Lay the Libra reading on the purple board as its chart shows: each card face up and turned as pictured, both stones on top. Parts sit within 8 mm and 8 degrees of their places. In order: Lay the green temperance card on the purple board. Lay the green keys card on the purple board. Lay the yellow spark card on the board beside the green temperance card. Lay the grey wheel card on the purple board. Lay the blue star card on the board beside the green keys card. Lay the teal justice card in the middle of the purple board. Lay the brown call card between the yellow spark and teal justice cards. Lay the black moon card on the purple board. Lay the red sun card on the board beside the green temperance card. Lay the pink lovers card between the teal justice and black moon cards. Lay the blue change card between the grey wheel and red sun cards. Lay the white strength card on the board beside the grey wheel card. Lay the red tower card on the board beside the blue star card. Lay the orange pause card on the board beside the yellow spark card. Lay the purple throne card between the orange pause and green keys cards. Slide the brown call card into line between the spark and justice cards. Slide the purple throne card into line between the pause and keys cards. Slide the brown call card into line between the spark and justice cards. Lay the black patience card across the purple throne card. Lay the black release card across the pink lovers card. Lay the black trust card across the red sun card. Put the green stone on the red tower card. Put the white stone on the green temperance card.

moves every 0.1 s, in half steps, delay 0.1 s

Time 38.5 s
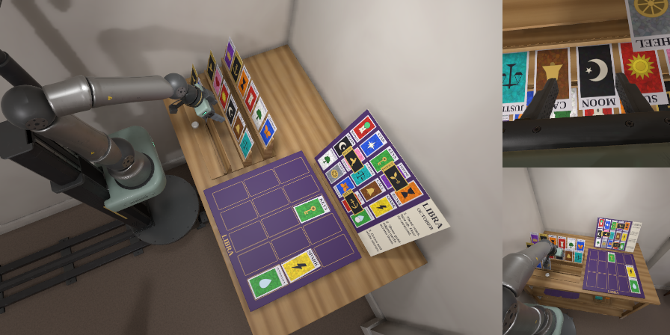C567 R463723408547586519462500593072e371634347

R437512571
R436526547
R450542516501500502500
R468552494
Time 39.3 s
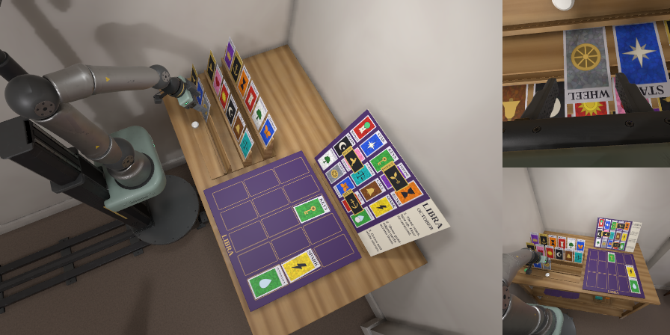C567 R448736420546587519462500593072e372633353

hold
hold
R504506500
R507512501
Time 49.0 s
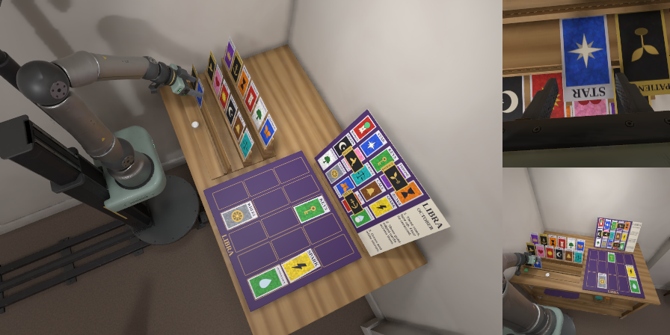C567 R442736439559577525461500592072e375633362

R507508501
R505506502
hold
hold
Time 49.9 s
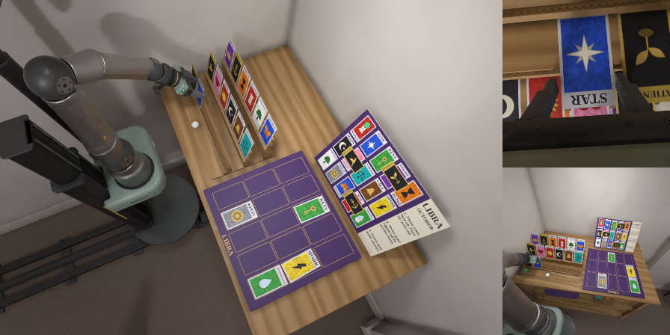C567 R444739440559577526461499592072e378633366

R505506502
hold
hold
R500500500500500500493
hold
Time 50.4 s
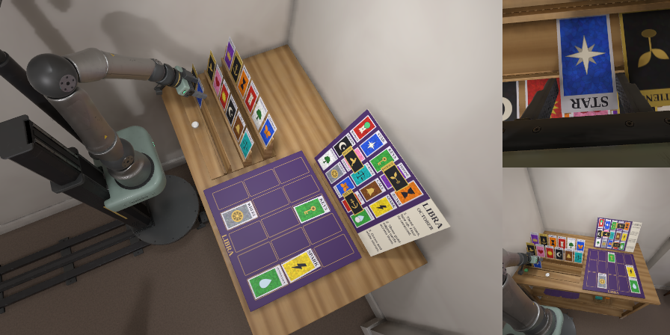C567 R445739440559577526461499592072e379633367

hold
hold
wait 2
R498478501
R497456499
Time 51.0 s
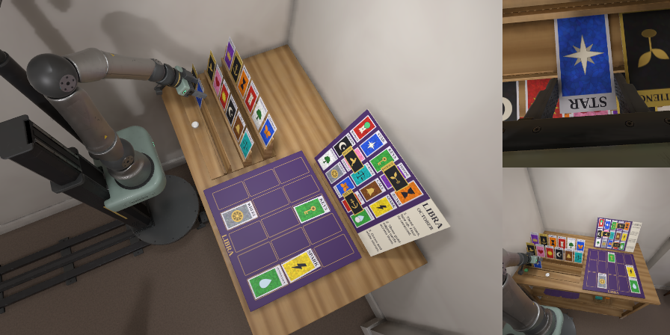C567 R445738440559577525461500592067e378633366

R496444493
R503442487
R522434473499502503500
R542430459496502506500
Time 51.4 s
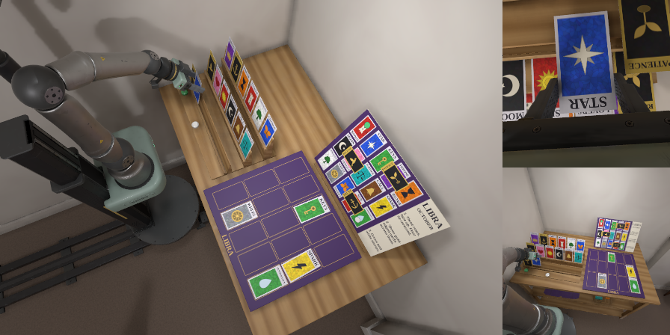C567 R447724437558577525461499592067e372633356

R555434448495500507500
R562440445496498509500
R568448439496498511500
R569454437496500509500
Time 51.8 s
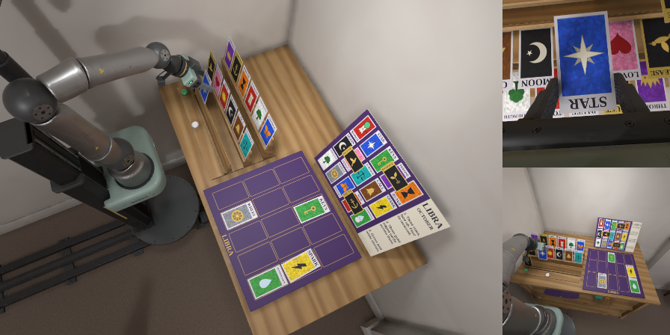C567 R460711425552582523461499592067e371634349

R568460435494500510500
R569466432494500510500
R573470430496500509500
R572472429496500509500
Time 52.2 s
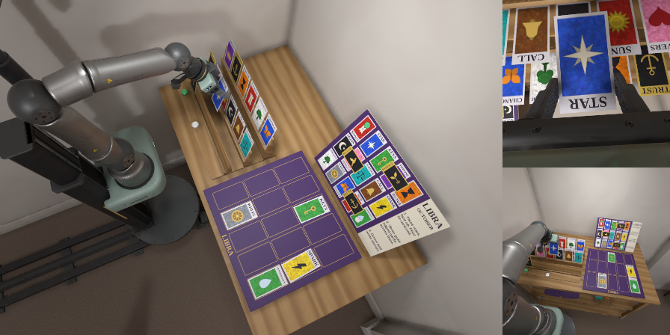C567 R476702410546587520461499592067e374633350

R574476428494500510500
R574480428494500510500
R574486428496500509500
R573490426496500509500
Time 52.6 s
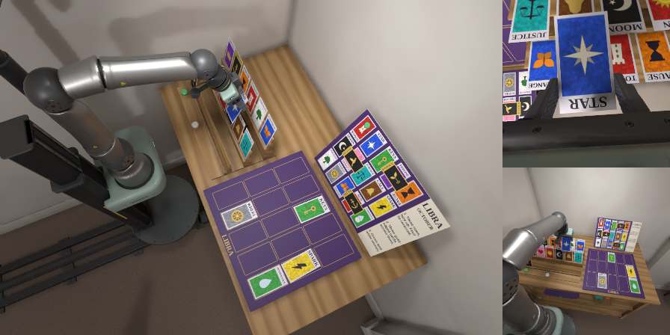C567 R492698394539591517461500592067e383633360

R573494426496500509500
R573498426496500509500e578518575
R573504426496500509500
R574508428494498510500
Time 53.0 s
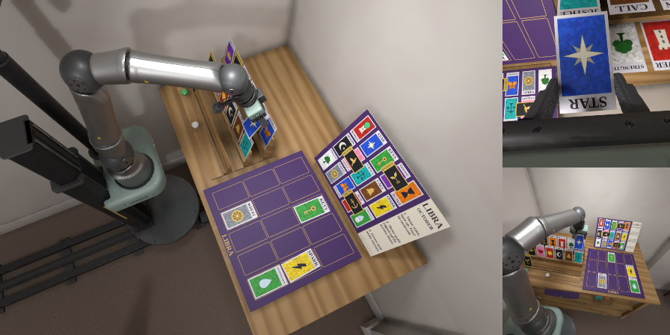C567 R508697377532594514460500592067e400637376

R574514423494500510500
R573520426496500509500
R569528428496500509500
R568536430496500509500
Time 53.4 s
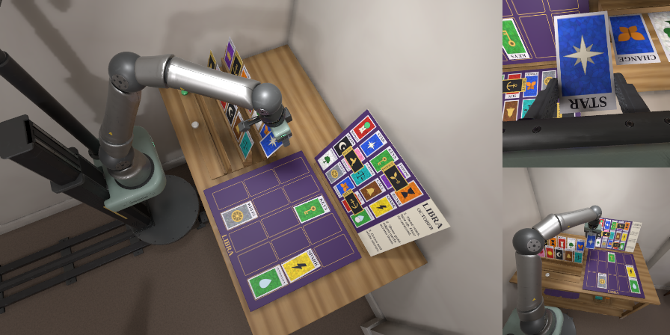C567 R524702361524597510460500592067e423647379

R565546434496500509500
R563556438496500509500
R557568445496500509500
R549578451496500509500
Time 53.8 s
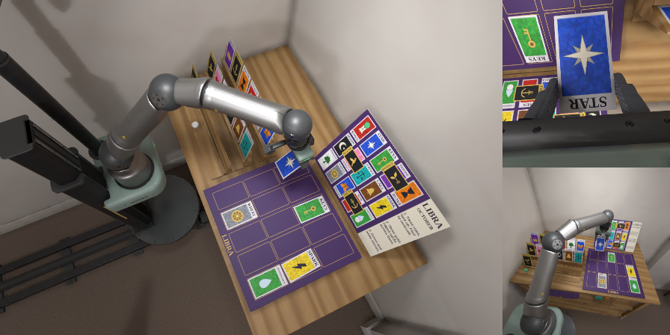C567 R537712348517598507460500591067e439658374

R539588463496500509500e560566481
R530594474496500509500e549562491
R520596486496500509500e537552497
R511590490496500506500e528540502
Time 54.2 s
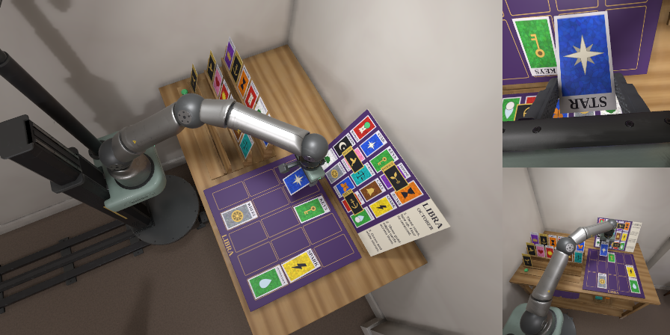C567 R545734341508600504459500591067e455676369

R504572496497500504500
R501550497
R500524500
R500508500
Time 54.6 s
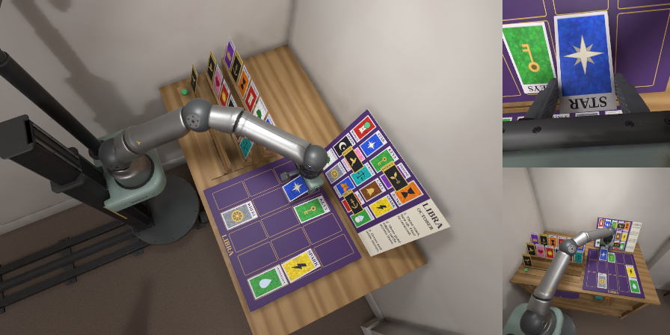C567 R546746340506600503459500591067e458680370

hold
hold
R501512502
R504526504
R513532507
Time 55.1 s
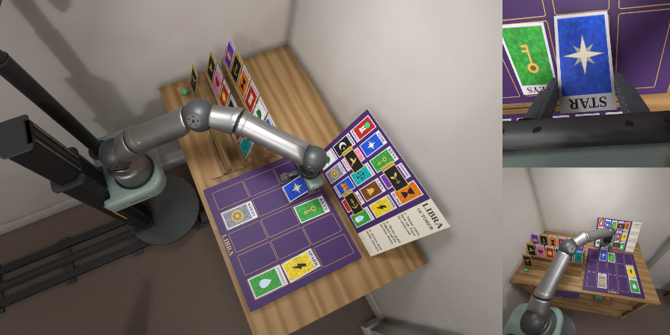C567 R546748340507600503459500591067e458681370

R520532508
R520534508
R517534507
R514530506
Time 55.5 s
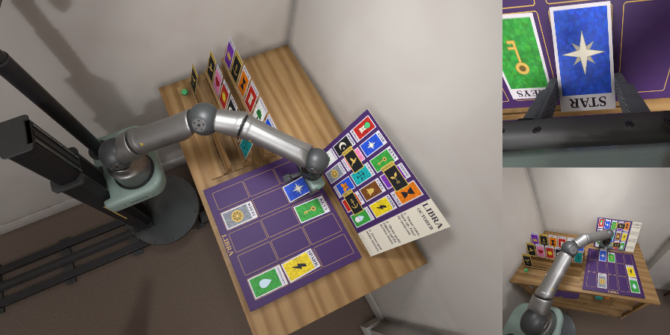C567 R550755342506600502459500591067e461687369

R511526504
R506514504
R501504502500500500509
R500500500
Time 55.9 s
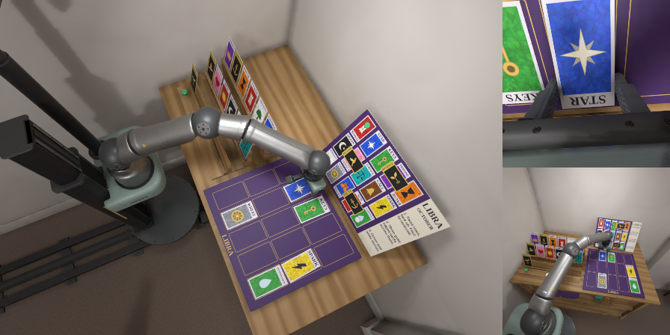C567 R552760343506600503459500591067e463689369

hold
hold
hold
hold
R498472501
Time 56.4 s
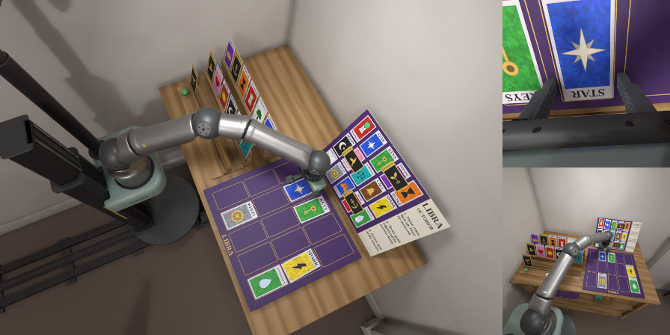C567 R552760343506600503459500591076e463689369

R492444502501500497500
R475422508504500494500
R459412516504500491496e447416533
R444410523506502486500e428402540
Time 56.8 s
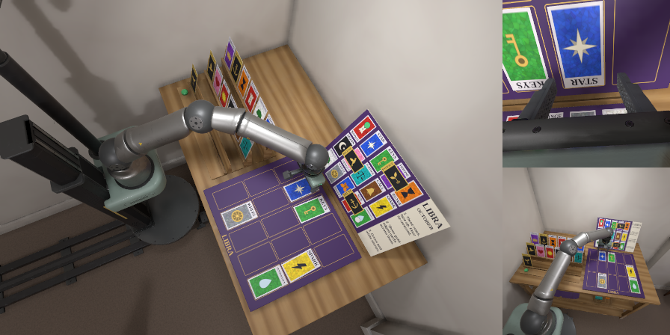C567 R546744344511599505459500591072e455676372

R436420529507502483500
R430426530507500483500
R427430536507500483500
R423438538509502482500
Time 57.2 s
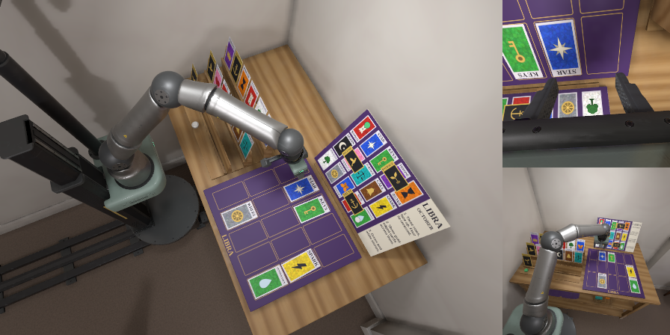C567 R531727351525596510460500592072e434654378

R419444540509502482500
R415452540507500483500
R410460540507500483500
R407470537507502483500
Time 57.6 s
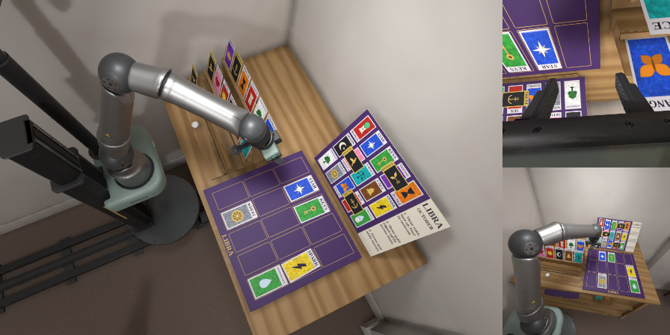C567 R512716360539591516461500592072e405638374

R405484538507500483500
R406502540507500483500
R413518536507500483500
R443538533507500487500
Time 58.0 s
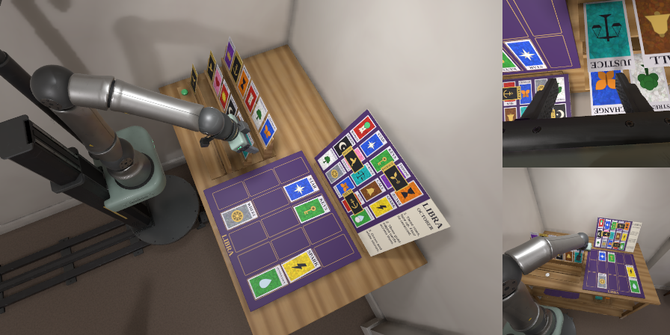C567 R492716369551583521462501592072e378633353

R476550528505500493500
R502550521501500497500
R512536512
R512518505
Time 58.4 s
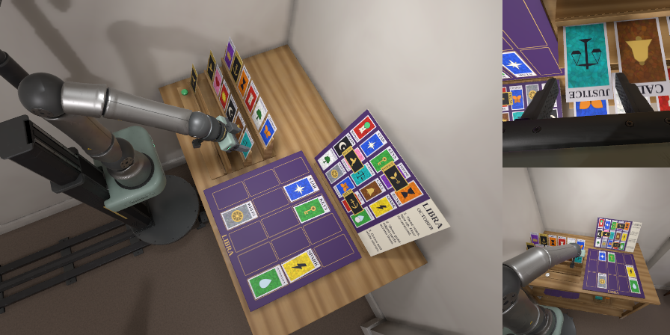C567 R490726373554581522462500592072e380633355

hold
R500500500
hold
hold
